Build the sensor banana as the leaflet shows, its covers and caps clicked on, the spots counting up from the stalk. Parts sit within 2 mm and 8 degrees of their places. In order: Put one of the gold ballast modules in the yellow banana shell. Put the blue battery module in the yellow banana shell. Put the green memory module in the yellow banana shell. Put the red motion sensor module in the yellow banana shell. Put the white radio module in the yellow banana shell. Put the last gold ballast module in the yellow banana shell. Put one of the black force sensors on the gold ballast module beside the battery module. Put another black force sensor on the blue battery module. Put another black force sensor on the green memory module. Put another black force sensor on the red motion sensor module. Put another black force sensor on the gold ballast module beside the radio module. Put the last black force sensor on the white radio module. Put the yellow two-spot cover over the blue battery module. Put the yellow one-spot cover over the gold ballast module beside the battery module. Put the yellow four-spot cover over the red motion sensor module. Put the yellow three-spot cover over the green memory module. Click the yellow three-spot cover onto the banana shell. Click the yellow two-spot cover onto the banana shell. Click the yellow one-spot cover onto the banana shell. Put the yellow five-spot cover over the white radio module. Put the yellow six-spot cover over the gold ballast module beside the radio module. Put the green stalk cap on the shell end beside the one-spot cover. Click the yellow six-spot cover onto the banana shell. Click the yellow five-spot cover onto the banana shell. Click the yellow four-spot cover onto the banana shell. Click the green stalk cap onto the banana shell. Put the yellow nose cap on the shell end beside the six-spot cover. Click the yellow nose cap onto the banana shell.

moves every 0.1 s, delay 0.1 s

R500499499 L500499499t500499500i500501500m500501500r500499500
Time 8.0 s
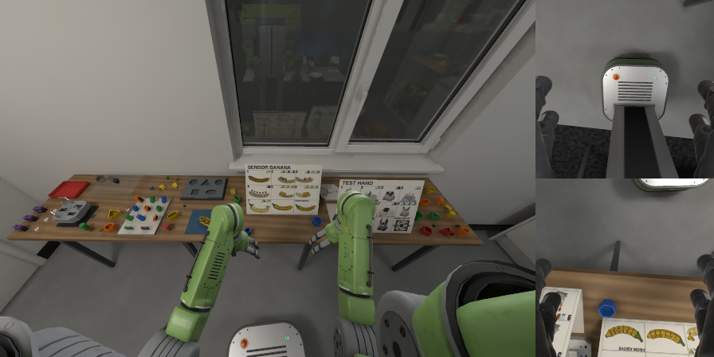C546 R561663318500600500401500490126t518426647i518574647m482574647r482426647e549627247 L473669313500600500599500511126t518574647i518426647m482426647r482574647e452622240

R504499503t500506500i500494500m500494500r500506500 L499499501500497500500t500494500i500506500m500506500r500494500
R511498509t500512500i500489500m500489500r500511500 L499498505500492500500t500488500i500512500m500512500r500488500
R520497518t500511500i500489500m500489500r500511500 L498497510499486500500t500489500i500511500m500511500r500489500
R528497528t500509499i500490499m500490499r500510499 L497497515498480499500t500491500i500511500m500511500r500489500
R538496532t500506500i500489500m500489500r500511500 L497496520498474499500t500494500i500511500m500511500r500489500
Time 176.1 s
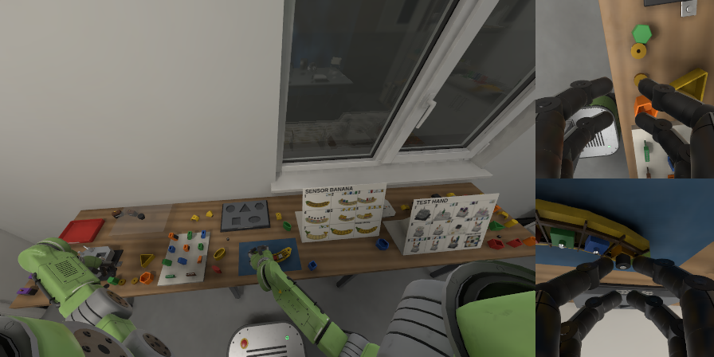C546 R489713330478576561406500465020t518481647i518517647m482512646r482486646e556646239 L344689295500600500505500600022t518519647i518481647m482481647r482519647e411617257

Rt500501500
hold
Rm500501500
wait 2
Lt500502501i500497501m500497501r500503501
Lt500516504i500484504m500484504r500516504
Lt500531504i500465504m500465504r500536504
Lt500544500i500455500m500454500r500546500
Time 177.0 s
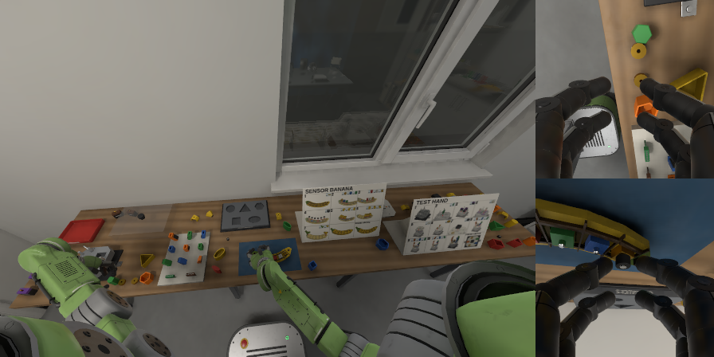C546 R489713330478576561406500465020t518482646i518518647m482517646r482483646e556646239 L344689295500600500505500600042t519529650i518472650m482472650r482528650e411617257

Lt500536496i500461495m500461495r500539495
Lt500521496i500477495m500477495
Lt500511497
hold
hold
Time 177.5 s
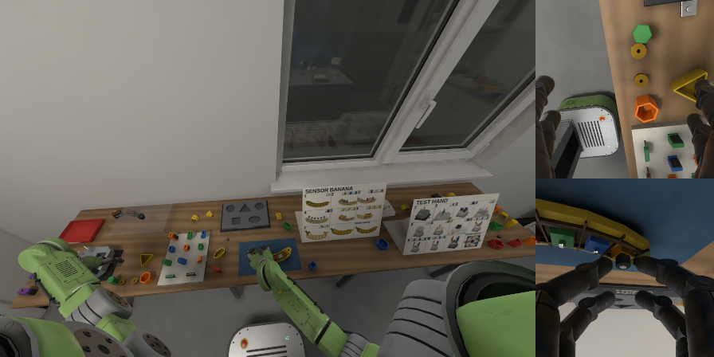C546 R489713330478576561406500465020t518482646i518518647m482517646r482483646e556646239 L344689295500600500505500600126t519574647i518427647m482426647r482573646e411617257

Lt500499500r500501500
R501495499 L505499502500502501500t500490500i500505500m500506500r500494500
R501486500 L513500507500505502500t500487500i500511500m500511500r500488500
R507476502499500499500 L524502513500508503500t500489499i500511499m500511499r500488500
R516468504496500498500 L535503520501512504500t500492500i500510499m500510499r500488500
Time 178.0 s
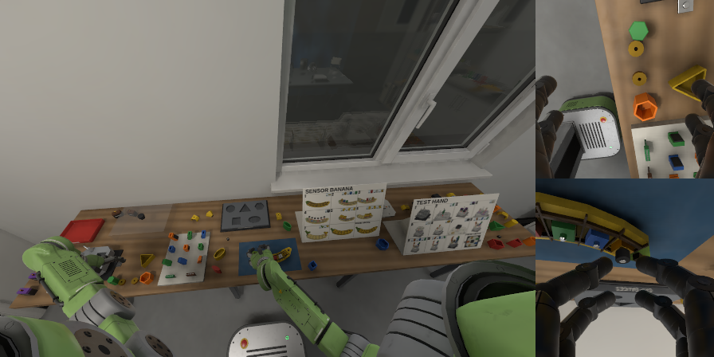C546 R490709331478576560406500465020t518482646i518518647m482517646r482483646e557645238 L348690297498600500510500599113t519564647i518435647m482435647r482565647e416619257

R527465508492500497500 L544504526502517505500t500494500i500511500m500511500r500488500
R540467513488500496500 L549505530502519505500t500495500i500512500m500512500r500488500
R549470517485500494500 L551506533502520505500t500495500i500512500m500512500r500488500
R551472519484500493500e488498512 L552507535503520505500t500494500i500512497m500512497r500488495e528505495
R552474519483500493500 L552507535503520505500t500492500i500512491m500512491r500488490
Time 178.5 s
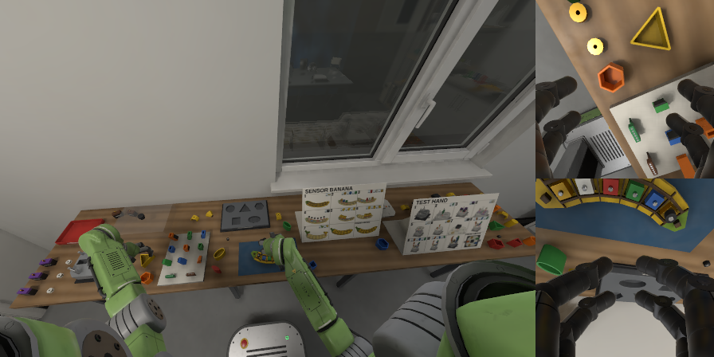C546 R509692337483588544406500465020t518482646i518518647m482517646r482483646e551643241 L372693314489599505543501590086t519554647i518452646m482452646r482547646e433625255

R552475519483501493500 L551506535504520505500t500491500i500513486m500513486r500487485
R553475518483501493500 L551506534505520505500t500491497i500511488m500511488r500489489
R553474518483500493500 L551505533505520504500t500491493i500510493m500511493r500490494
R549476517484500494500 L552505532505520503500t500491489i500510497m500510497r500490498
R543479515486501494500 L553506531506520503500t500488487i500506499m500506499r500494499
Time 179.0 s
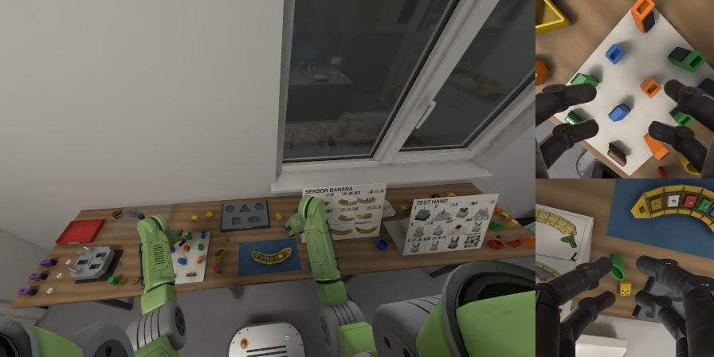C546 R537679346494599516407500464020t518482646i518518647m482517646r482483646e548637265 L400697333483597517573501568052t518539642i518472632m482472632r482527631e443628253

R535483511489501495500 L554506530506520503500t500490491i500506499m500506499r500495500
R524487508492500496500 L555506527506520503500t500492496i500505500m500505500r500496500
R514492504495500497500 L555506526507521502500t500494499
R506496501 L555506524507521501500t500495500i500503500
L551509521507519501500t500493500r500499500
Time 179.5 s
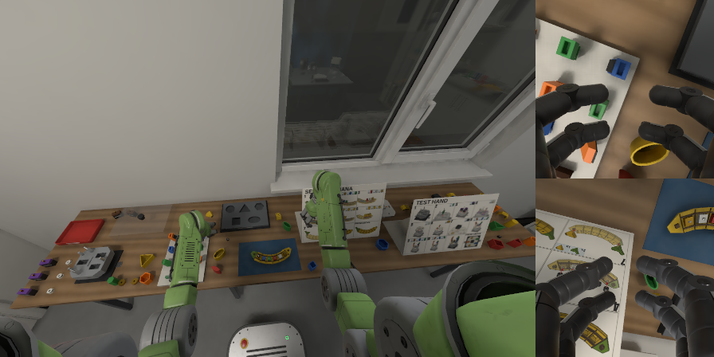C546 R551672350500600500406500465020t518482646i518518647m482517646r482483646e549630276 L429700349487594533594501535029t518525631i518480631m482480631r482520631e449631253

R500499499 L543514518506517500500t500497499i500503499m500503499r500497499
L530518513504512500500t500499500i500501500m500501500r500499500
L514519507503506499500t500500499i500502499m500502499r500498499
L504515502t500498500i500499500m500499500r500501500
hold
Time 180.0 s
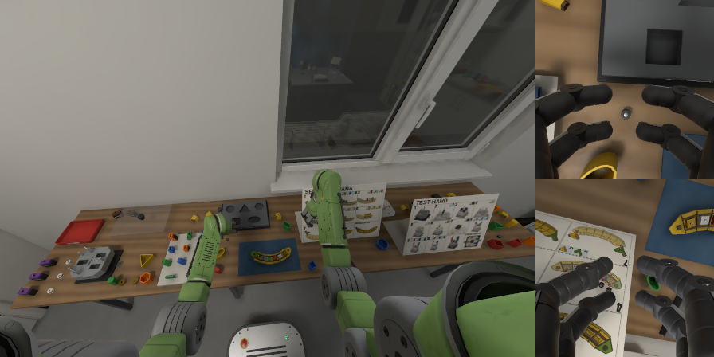C546 R551672350500600500406500465020t518482646i518518647m482517646r482483646e549630276 L447709357494591541599500514022t518521630i518482630m482482630r482518630e451633256

L499500499500500500500
L499499499
hold
L499504499
L499513499
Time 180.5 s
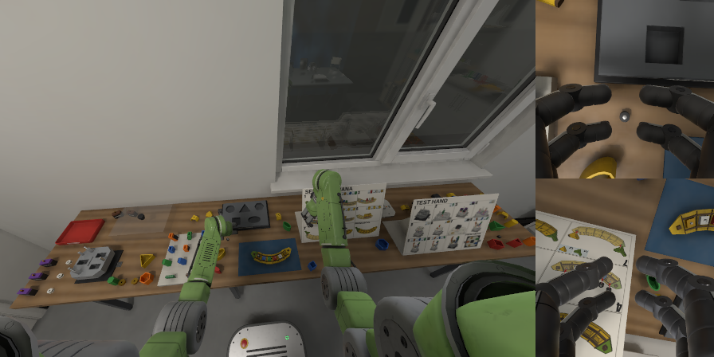C546 R551672351500600500406500465020t518482646i518518647m482517646r482483646e549630276 L447710357494591541599500514022t518519630i518481630m482481630r482519630e451633257

L500521499
L500526499
L500524499
L500520498501500500500
L500514498t500495500i500505500m500505500r500496500
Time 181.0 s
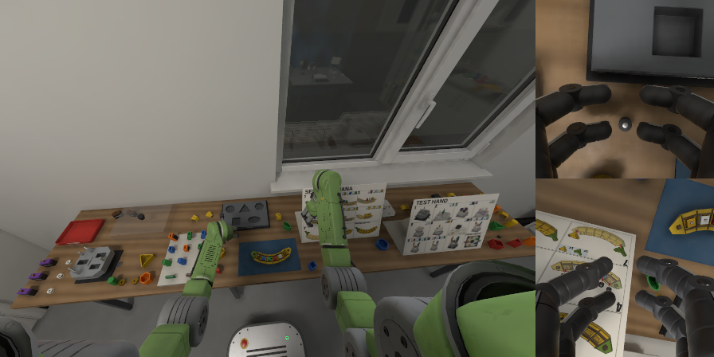C546 R551672350500600500406500465020t518482646i518518647m482517646r482483646e550630276 L446722357494591541599500514022t518519630i518481630m482481630r482519630e451635260

L500506499
L500502499t500496500i500505500m500505500r500496500
Lt500497500i500505500m500505500r500496500
Li500505500m500504500r500496500
Lt500497500i500505500m500500501r500501500
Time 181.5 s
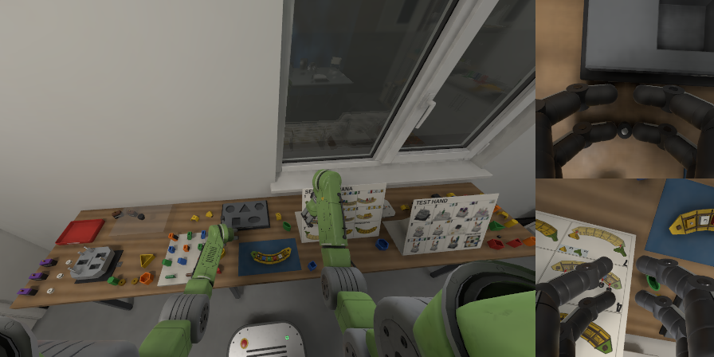C546 R551672351500600500406500465020t518482646i518518647m482517646r482483646e549630276 L446725357494591542599500514009t518513630i518488630m482487630r482514630e451636261

Lt500497500i500505500m500499500r500501500
Lt500496500i500505500
Lt500496500i500505500
Lt500496500i500503500
Lt500496500r500501501
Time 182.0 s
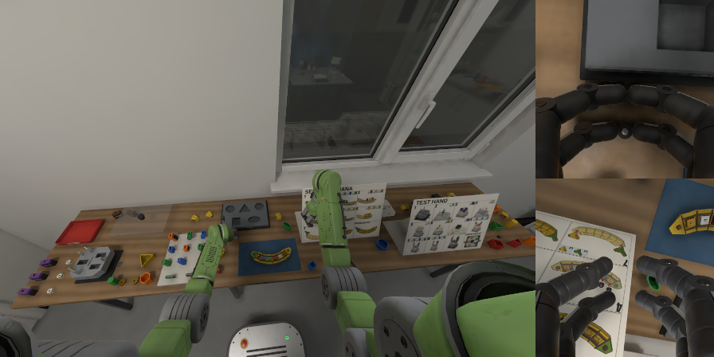C546 R551672351500600500406500465020t518482646i518518647m482517646r482483646e549630276 L446725357494591542599500514000t518508631i518494631m482487630r482515630e451636261

L500495498t500500499i500502499m500501500r500499500
L500486498t500500498i500504497m500503499r500498499
L501472499m500503499
L503460498500498500500t500498499i500504498m500503499r500497499
L515460490500491500500
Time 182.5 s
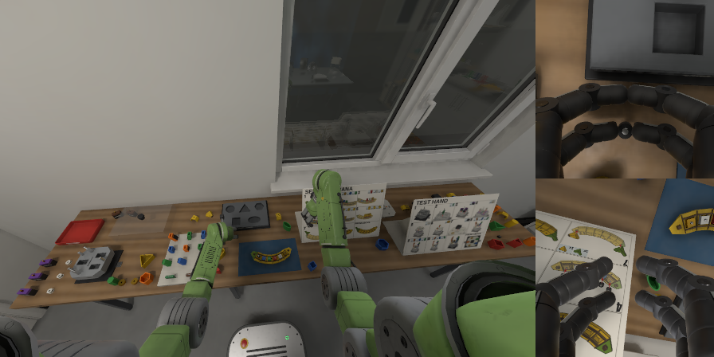C546 R551672350500600500406500465020t518482646i518518647m482517646r482483646e550630276 L447716356494591542599500514000t518508630i518495630m482488630r482514630e451634256

L534470478500481500500
L548482470500474500500
L554492468500471500500
L555498467500470500500
L554500467499469500500
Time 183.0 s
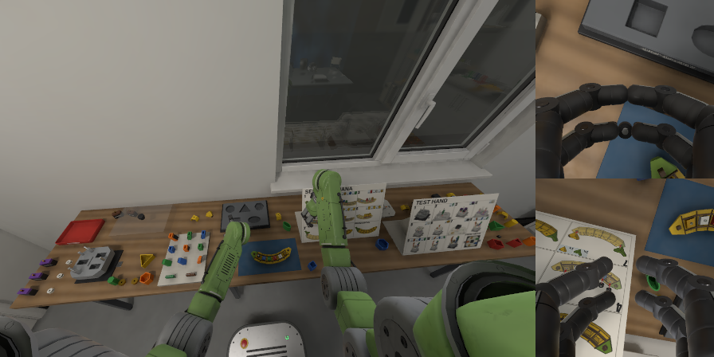C546 R551672351500600500406500465020t518482646i518518647m482517646r482483646e549630276 L468705344478590536585500553000t518508631i518495630m482488630r482514630e457634250

L551503469499471500500
L545506472500475500500
L532511479500482500500
L517515488499490499500
L507513494499496499500
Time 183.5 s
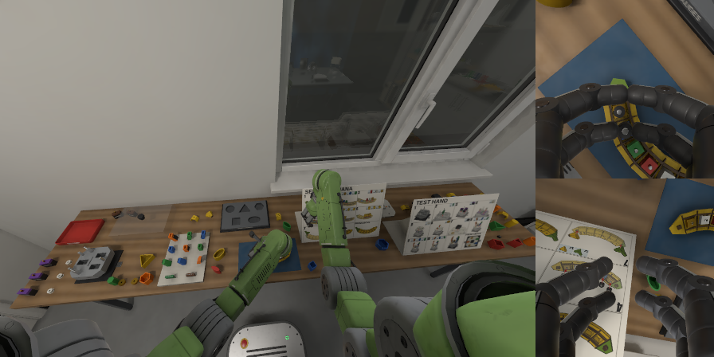C546 R551672350500600500406500465020t518482646i518518647m482517646r482483646e549630276 L490709329464590524554500584000t518508631i518495630m482488630r482514630e467633256

Lt500499499
Li500503498
hold
hold
L500507500500499500500
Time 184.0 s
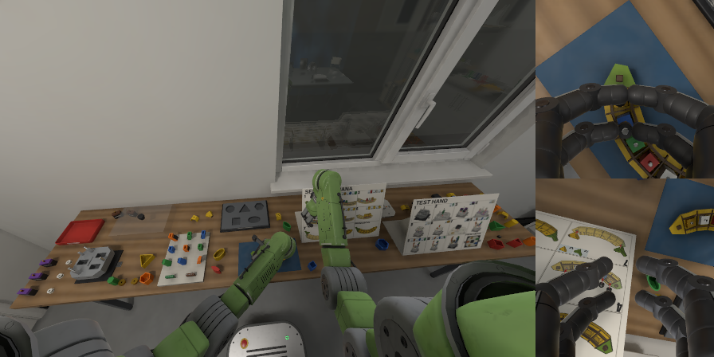C546 R551672351500600500406500465020t518482646i518518647m482517646r482483646e549630276 L491711329464591522553500585000t518508630i518496630m482488630r482514630e468633256

L499513500
L499514499
L499512499501500499500
L500506499t500502500i500498500m500500499r500499500
Lt500508500i500490500m500496500r500503500
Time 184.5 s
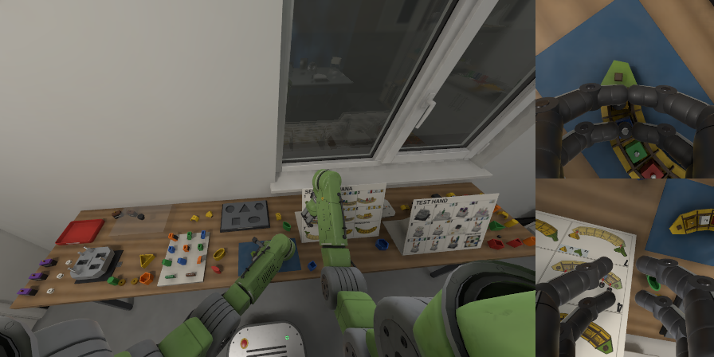C546 R551672350500600500406500465020t518482646i518518647m482517646r482483646e549630276 L491718329464591522552500586000t518509630i518496630m482488630r482514630e469634258

L499500498t500511502i500485501m500493501r500505501
L499500499t500509500i500487500r500506501
hold
Lt500501499i500497500
Lr500501500
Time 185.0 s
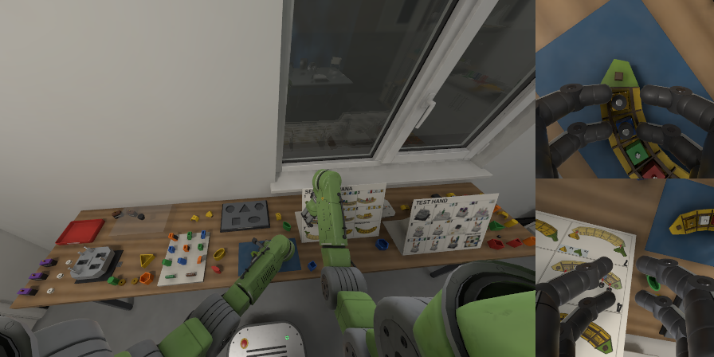C546 R551672351500600500406500465020t518482646i518518647m482517646r482483646e549630276 L491718329464591522552500585023t518520631i518481630m482481631r482520630e469634258

hold
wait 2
L499493499
L499485499
Re500501501 L500478499e498492498
L500475499
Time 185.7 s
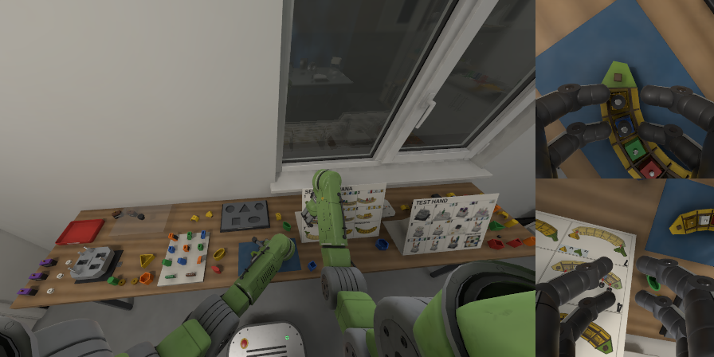C546 R551673350500600500406500465020t518482646i518518647m482517646r482483646e549630276 L491714329464591523552499585024t518520630i518480631m482481631r482520630e468633256

L499478499
L499484499
L499491499
hold
hold
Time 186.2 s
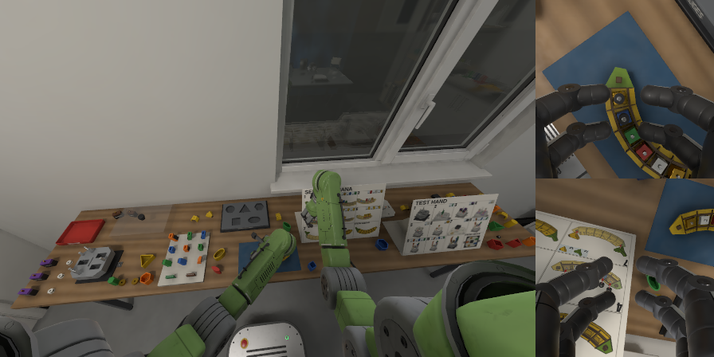C546 R551673351500600500406500465020t518482646i518518647m482517646r482483646e549631276 L491706329464591522552499585024t518520630i518480631m482481631r482520630e467632255

hold
hold
Lt500506506i500494506m500493506r500506506
Lt500520514i500477515m500477515r500522515
Lt500540516i500459516m500458516r500541516
Lt500544509i500455509m500455509r500545509
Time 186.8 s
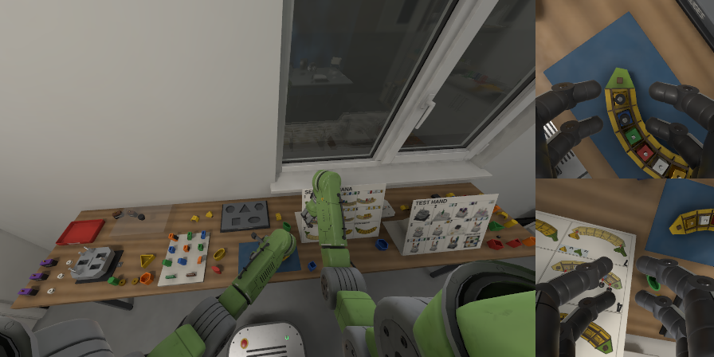C546 R551673351500600500406500465020t518482646i518518647m482517646r482483646e549631276 L491706329464591522552499585068t519542645i518457646m482458646r482542646e467632255

Lm500469501
Lt500515498i500485498m500485498r500515498
hold
hold
L494492498500498500500t500495500i500502500m500502500r500498500
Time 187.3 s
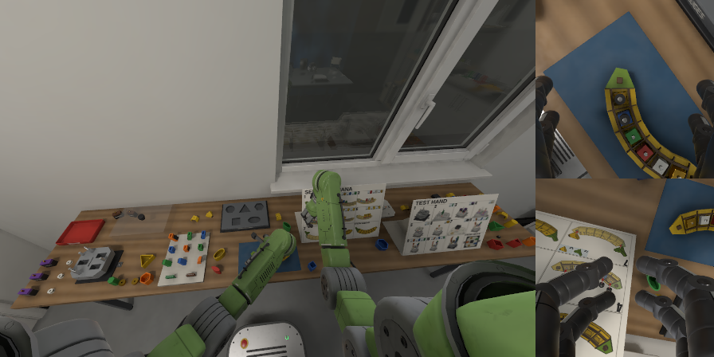C546 R551673351500600500406500465020t518482646i518518647m482517646r482483646e549631276 L491706329464591522552499585126t519574646i518426647m482426647r482573647e467632255

L487485497500494500500t500487500i500508500m500508500r500492500
L475481494500489500500t500487500i500511500m500511500r500488500
L463480491499485500500t500491500i500510500m500511500r500489500
L452478490499481500500t500495500i500510499m500510499r500489499
L446476490500477500500t500496500i500510500m500510500r500489500
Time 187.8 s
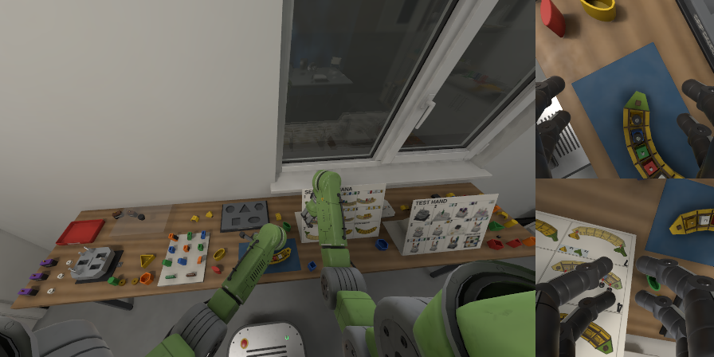C546 R551673351500600500406500465020t518482646i518518647m482517646r482483646e549631276 L475696325461591514532499595102t519558647i518441647m482441647r482558647e460630251

L444476491500476500500t500496500i500511500m500511500r500489500
L443476492499476501500t500495500i500511500m500512500r500488500
L442475495499475501500t500493500i500511500m500511500r500488500
L443475498500476501500t500492500i500511500m500511500r500488500
L442476500499477501500t500492500i500511500m500512500r500488500
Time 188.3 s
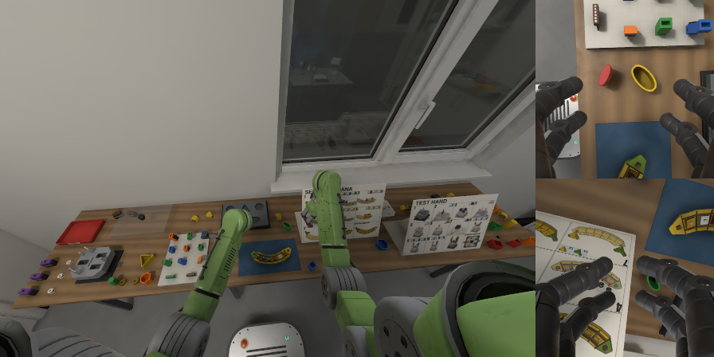C546 R551673351500600500406500465020t518482646i518518647m482517646r482483646e549631276 L444682322460592496487499599076t519549647i518457647m482458647r482541647e454626249

L442476501499477501500t500492500i500512500m500512500r500488500
L441476501500477501500t500492500i500512500m500512500r500488500
L441477499500478501500t500490500i500512500m500512500r500488500
L442478491500479501500t500488500i500513500m500512500r500493500
L443477484500479501500t500488500i500506500m500506500r500495500
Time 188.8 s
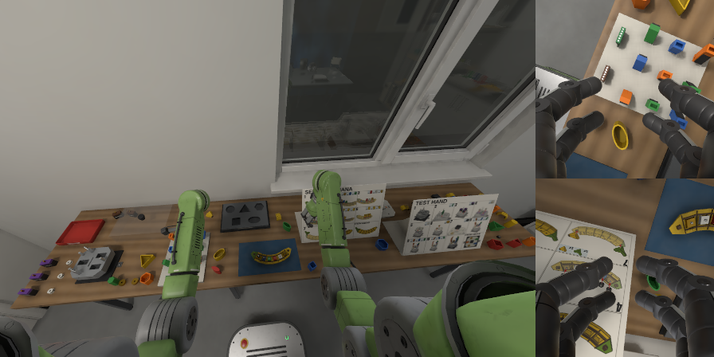C546 R551673350500600500406500465020t518482646i518518647m482517646r482483646e550631276 L413670320466592480448500585043t519534647i518475647m482476647r482524647e447620257

L445477477500479501500t500488500i500505500m500505500r500496500
L447477474500480501500t500498499i500504499m500504499r500496499
L447477473499479500500t500496498i500510497m500510497r500490497
L448477474499478500500t500495500i500501500m500501500r500499500
L447476475500478501500t500496500i500503500m500502500r500498500
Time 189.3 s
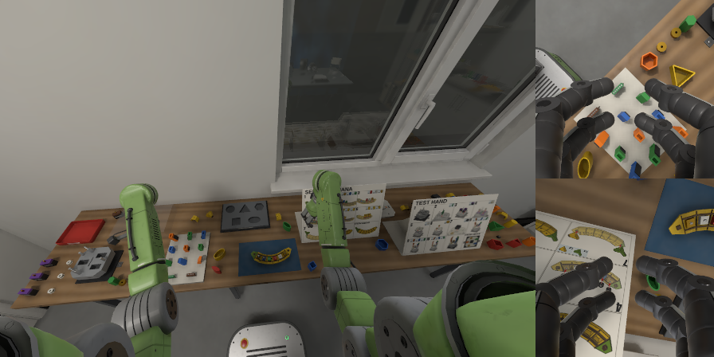C546 R551673351500600500406500465020t518482646i518518647m482517646r482483646e550631276 L385658307477592468419500558023t519523646i518484645m482485645r482516645e436612261

L448476476500478501500t500495499i500505498m500505498r500495498
L453478478500480501500t500499501i500498501m500497501r500503501
L461480481500482501500t500499501
L472485485500487501500r500505502
L482490489500492500500
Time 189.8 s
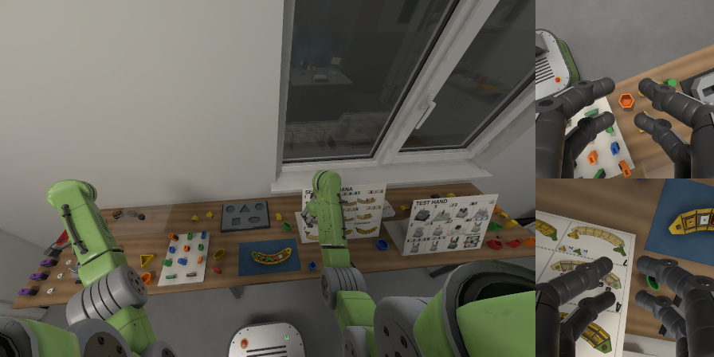C546 R551673350500600500406501465020t518482646i518518647m482517646r482483646e550631276 L362648296490592463404500527022t519519647i518482647m482481647r482519647e422602265

L492494494500496500500i500499500m500499500
hold
L502499499500500501500
L501499499
hold
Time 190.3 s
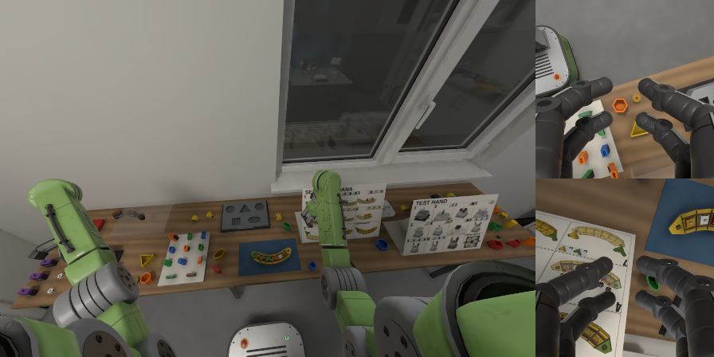C546 R551673350500600500406500465020t518482646i518518647m482517646r482483646e550631276 L359646295491592462403500523022t519519647i518481647m482481647r482519647e420601265

B501498495
B504495486
B507491476
B510487466
B512483457
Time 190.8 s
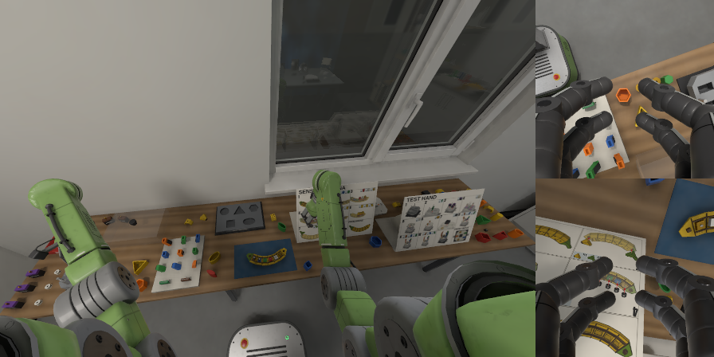C546 R552673351501600500406501465020t518482646i518518647m482517646r482483646e551631277 L360647295491592462403500523022t519519647i518481647m482481647r482519647e421601266

L504498501 B514480449
B515477442
B517474435
B518472430
B519471426
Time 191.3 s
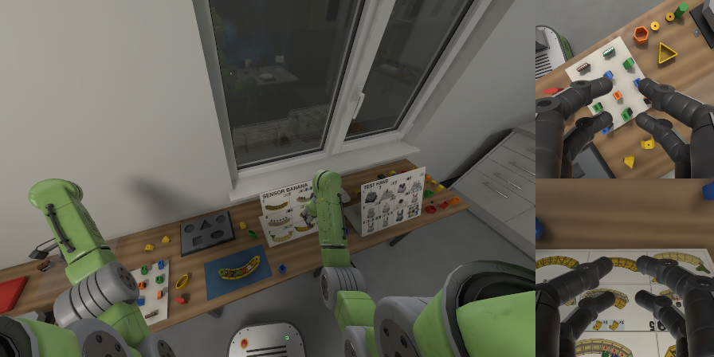C546 R552673350501600500406501465020t518482646i518518647m482517646r482483646e551631276 L360646295491592462403500523022t519519647i518481647m482481647r482519647e420601265

B520469423
B521468421
B521468420
B520469420
B520470423
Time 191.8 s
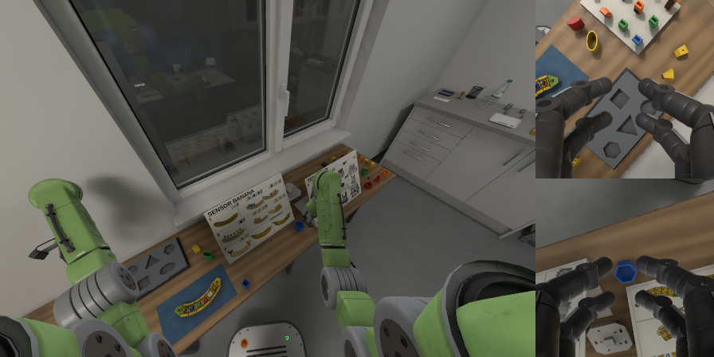C546 R551673350500600500406500465020t518482646i518518647m482517646r482483646e550631275 L360646294491592462403500523022t519519647i518481647m482481647r482519647e420601264

B519471426
B518473431
B517475437
B515478443
B513481450
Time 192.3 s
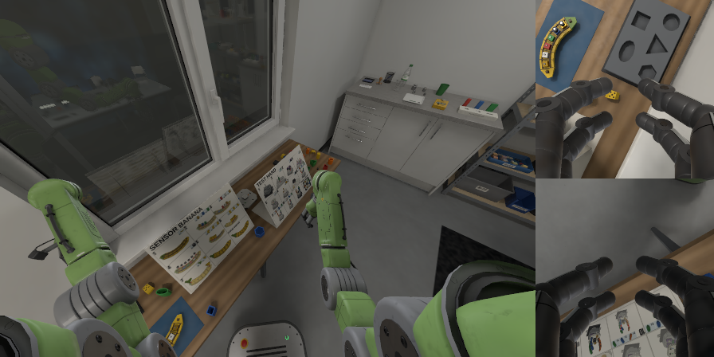C546 R551673350500600500406500465020t518482646i518518647m482517646r482483646e549631275 L359646294491592462403500523022t519519647i518481647m482480647r482519647e419601264

B511484459
B509488469
B506492478
B504495488
B503498493
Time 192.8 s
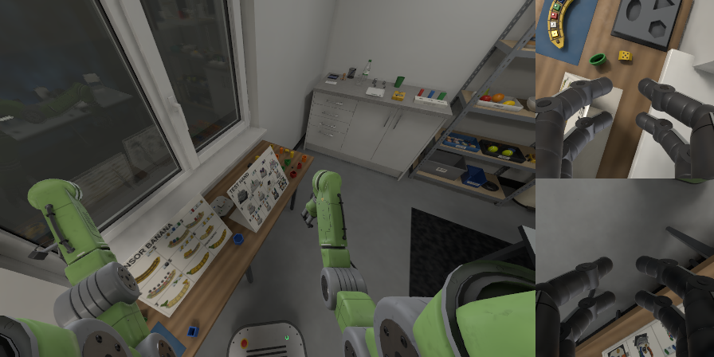C546 R551673350500600500406500465020t518482646i518518647m482517646r482483646e549631275 L359646294490592462403499523022t519519647i518481647m482480647r482519647e419601264

B506501488
B513503475
B521504461
B528504448
B533504439
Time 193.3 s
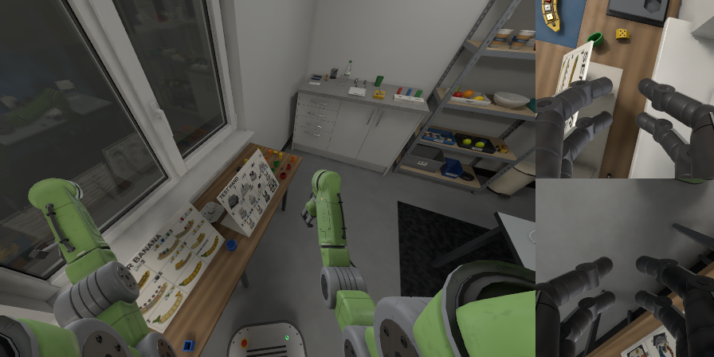C546 R551673352501600501406501465020t518482646i518518647m482517646r482483646e550631278 L360646296491592463403500523022t519519647i518481647m482480647r482519647e420601267

B536505432
B538505428
B538505428
B537505430
B533504436
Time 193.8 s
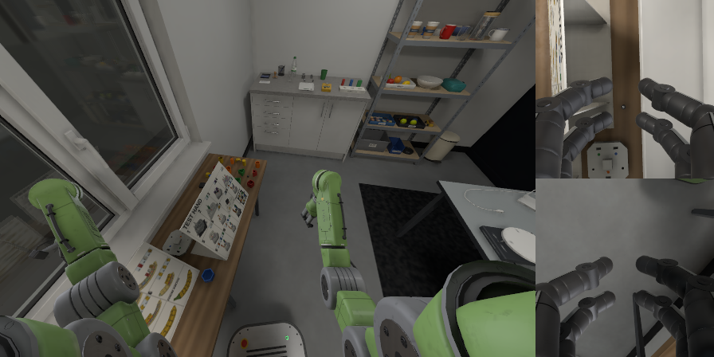C546 R551673350500600500406501465020t518482646i518518647m482517646r482483646e550631275 L360646295491592462403500523022t519519647i518481647m482480647r482519647e420601265

B529504445
B523503456
B516503469
B508501484
hold
